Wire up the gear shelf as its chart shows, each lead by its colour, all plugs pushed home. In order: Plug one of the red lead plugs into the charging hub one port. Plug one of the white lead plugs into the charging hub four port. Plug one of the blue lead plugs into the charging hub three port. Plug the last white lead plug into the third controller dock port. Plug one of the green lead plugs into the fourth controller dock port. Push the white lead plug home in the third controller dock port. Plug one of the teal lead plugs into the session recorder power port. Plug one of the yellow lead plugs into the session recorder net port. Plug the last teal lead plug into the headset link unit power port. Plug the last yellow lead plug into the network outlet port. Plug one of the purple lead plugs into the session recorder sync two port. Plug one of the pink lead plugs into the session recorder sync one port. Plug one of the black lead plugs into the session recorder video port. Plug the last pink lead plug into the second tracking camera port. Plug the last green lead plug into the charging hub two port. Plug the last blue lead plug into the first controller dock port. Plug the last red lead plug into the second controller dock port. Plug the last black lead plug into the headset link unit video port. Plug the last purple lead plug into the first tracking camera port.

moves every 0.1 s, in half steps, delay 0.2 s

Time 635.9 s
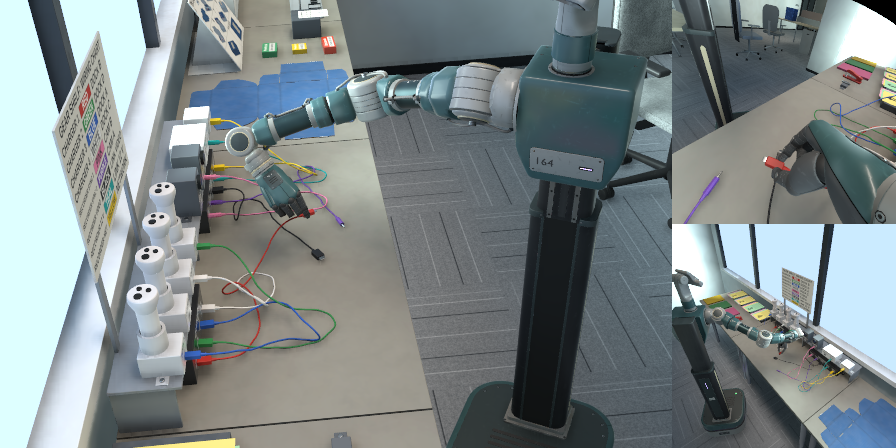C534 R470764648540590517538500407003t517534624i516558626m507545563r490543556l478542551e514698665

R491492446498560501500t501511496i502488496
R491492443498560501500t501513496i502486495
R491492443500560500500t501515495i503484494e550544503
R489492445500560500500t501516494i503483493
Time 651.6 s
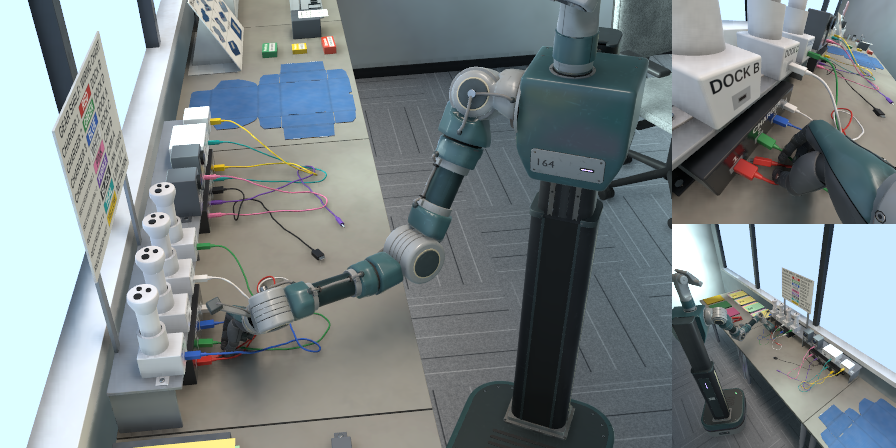C534 R430784555459591492479499598004t515533625i516560626m507544574r490540566l479539560e529742574

hold
Ri499502500
hold
R504504499
R506506498
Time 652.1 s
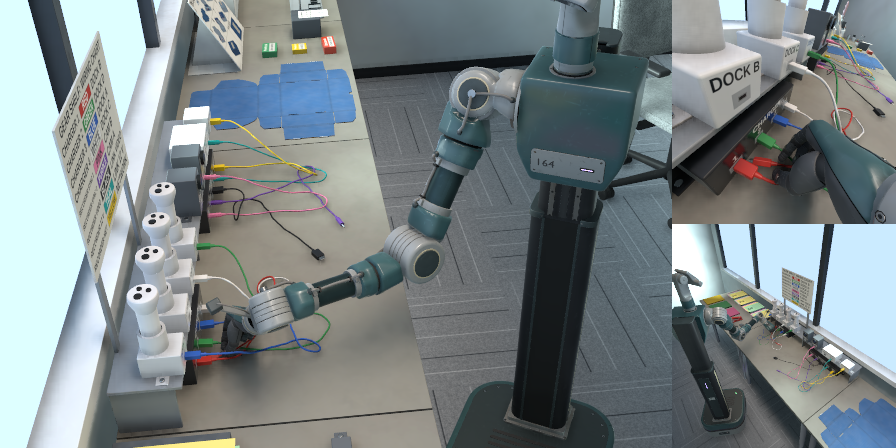C534 R430785555459591492479499598004t515533625i516560625m507544574r490540566l479539560e529742574

R507506496
R507506496
R505504497i499502501
R503504498
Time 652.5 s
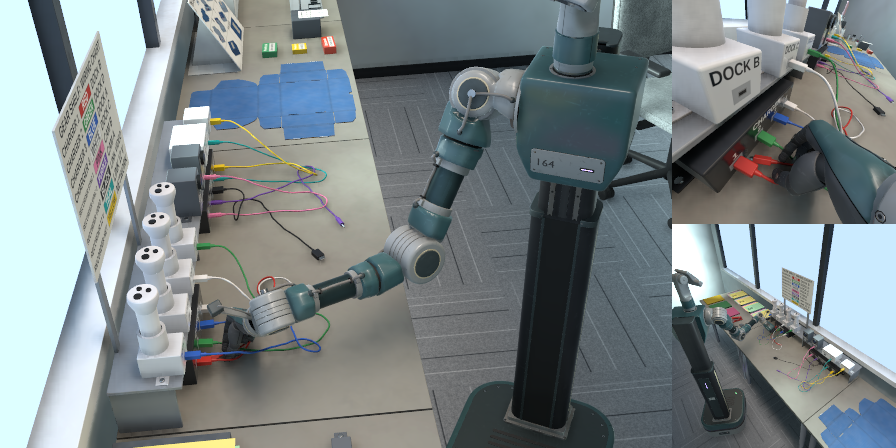C534 R430785554459591492479499598004t515533625i516560625m507544574r490540566l479539560e529742573

R503502498t499499500
hold
hold
Rt499503500i500496500
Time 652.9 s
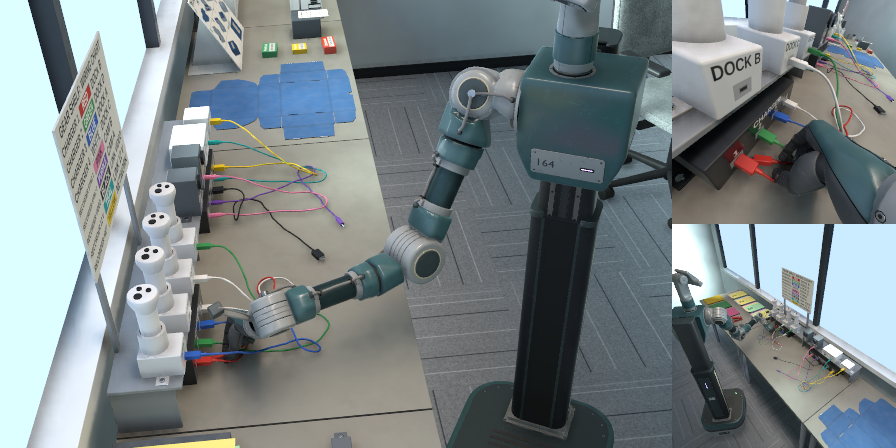C534 R431786554459591492480499598004t516534625i515562626m507544574r490540566l479539560e529742573

R503500501t500505500i501493500
Ri501493500
Rt500505500i501492499
Rt499505500i501493499
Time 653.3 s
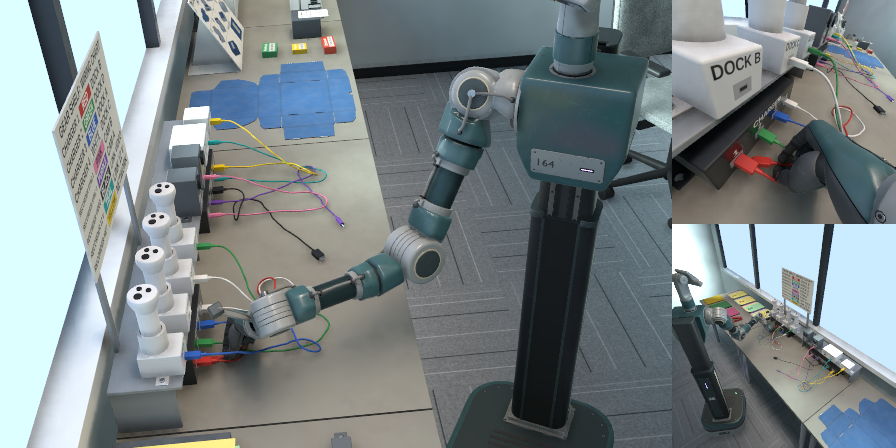C534 R431786554459591492480499598000t515537625i516557626m507544574r490540566l479539560e529742573

Rt499505500i501494499
Rt500506500i501494499
Rt500507499
Rt500506499i500499500
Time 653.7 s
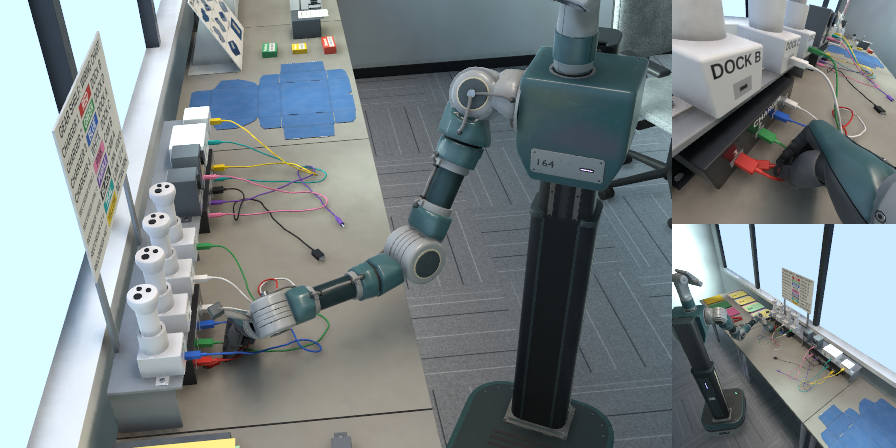C534 R431786554459591492479500598000t515540625i517552626m507544574r490540566l479539560e529742573

Rt501511496i501491497m500500499r500500499l500500499
Rt502515494i503485495m500500497r500500497l500500497
Ri503485494l501500497
Rt501511495i501488495m500500497r500500497
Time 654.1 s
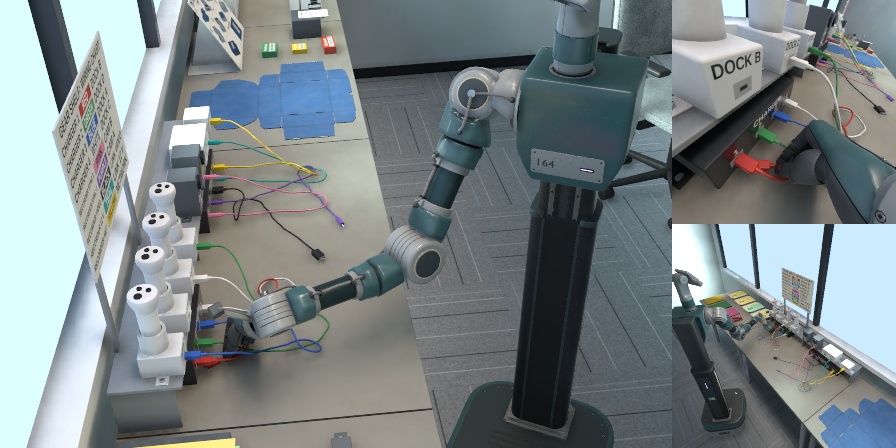C534 R431786554459591492479500598000t514542625i517552626m507544574r490540566l479539559e529742573

Rt501509496i498490496m500500497r500500497l501501497
R502498503t502511496i500489496m500500497
Rt503512496i502488496m500500497r500500497
Rt502509497i501492497m500500497r500500497l500500498
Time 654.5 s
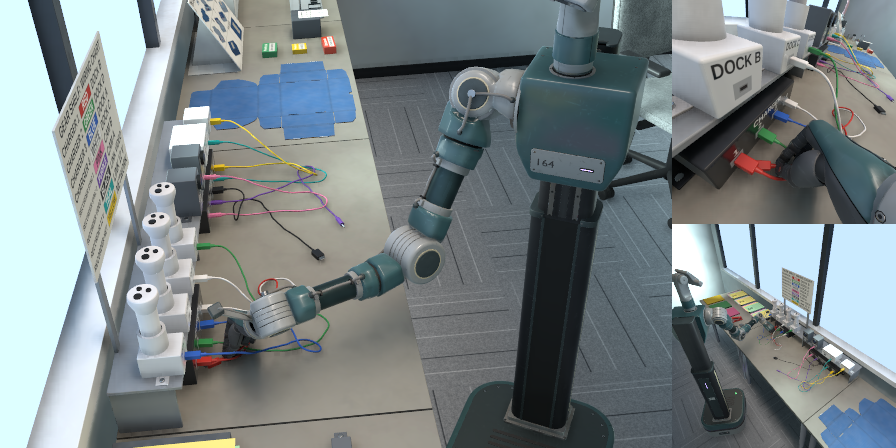C534 R431786554459591492479500598000t513542624i517551625m507544570r490540562l479539556e529742573

Rt502510497i500492497r500501498l500501499
Rt502511496i500490496
Rt503512496i502489496l500501500
Rt503513495i502488495
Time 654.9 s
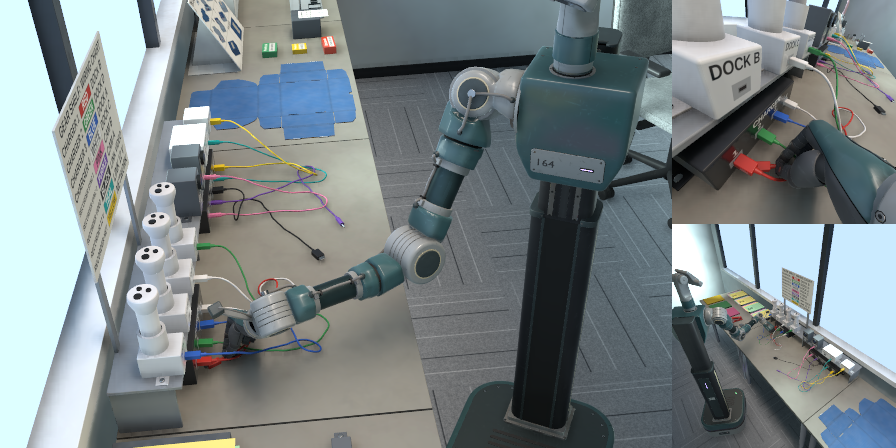C534 R431786554459591492479500598000t513542624i517550625m507544566r490541559l479540553e529742573

Rt503514495i502487495
Rt503512496i501489496
Rt504513496i502488496
Rt504511496i502490496
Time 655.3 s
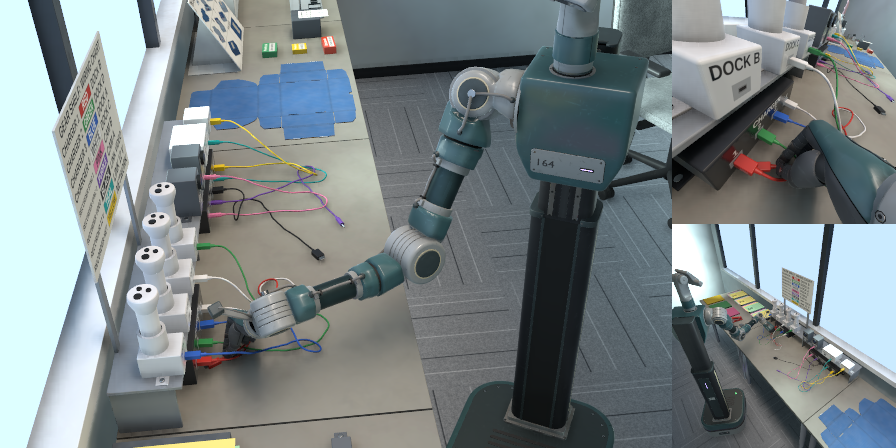C534 R431786554459591492479500598000t512542624i517550625m507544566r490541559l479541553e529742573

hold
Rt504513496i502489496
Rt504513496i502488495
Rt503511497i501489496
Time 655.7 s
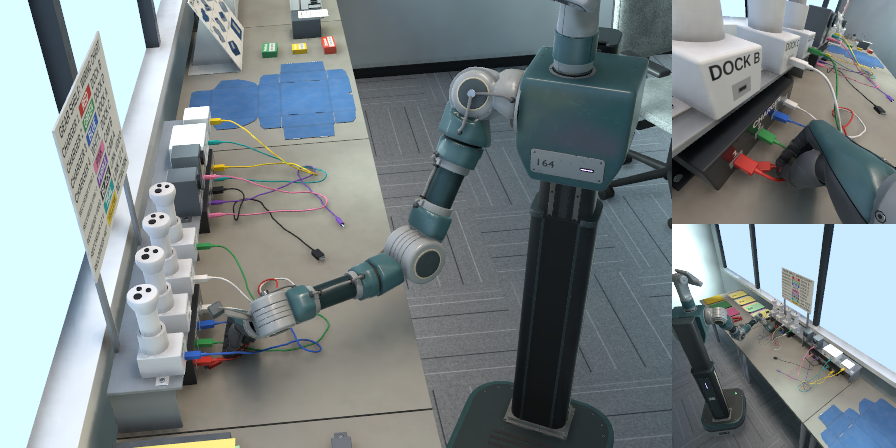C534 R431786554459591492479500598000t512542624i517550625m507544566r490541559l479541553e529742573

Rt504510497i501490497m500500501
Rt504508497i501493497m500500502r500500501l501500501
R503498501500498500500t504501499i500501500m500500504r500499504l501499504
R503498501500494500500t504494500i499509501m500500506l500499503
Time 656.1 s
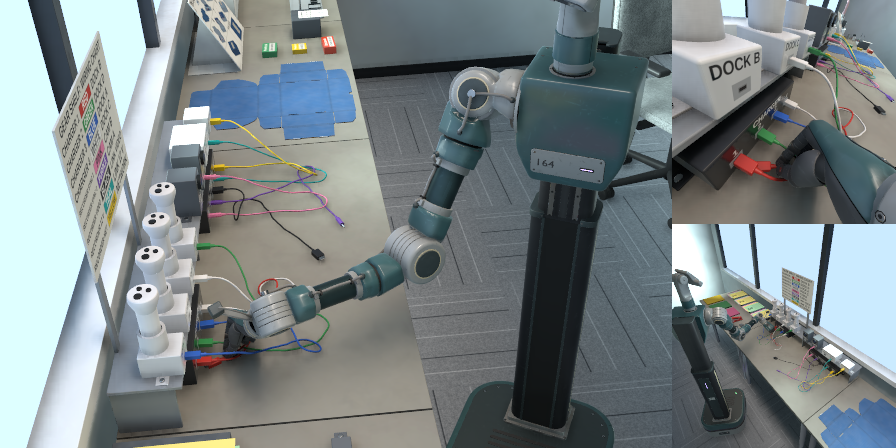C534 R431786554459591492479500598000t511542625i517550625m507544567r490541559l479541553e529742573

R500500500500492500500t503494500i498511501m500500506l500500503
R497500499500490500500i498513500r500500502l500500502e493504519
R494500499501486502500t501497500i498511498r500500502e489504527
R496500501500486500500t501498500r500500502l500500502
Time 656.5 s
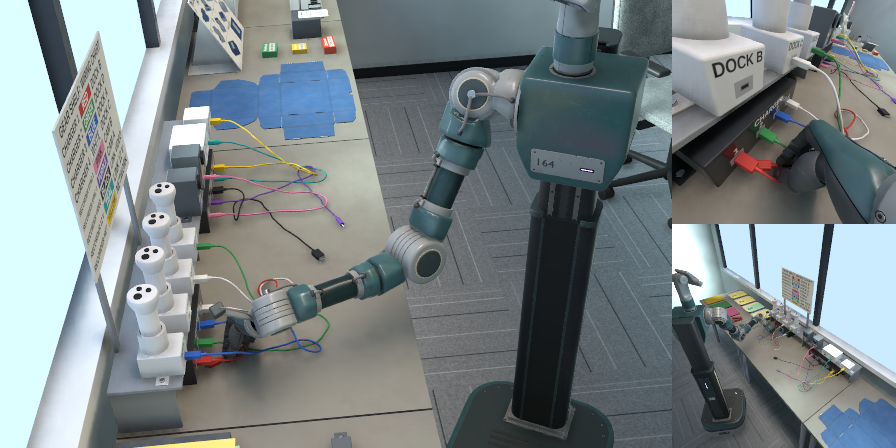C534 R431786554460591490475500597000t514536624i516555626m507544573r490540563l479540557e530743574

R496498501498490501500t501498500r500500502l500499501
R496498501498494501500
Ri500502501l500499501
hold
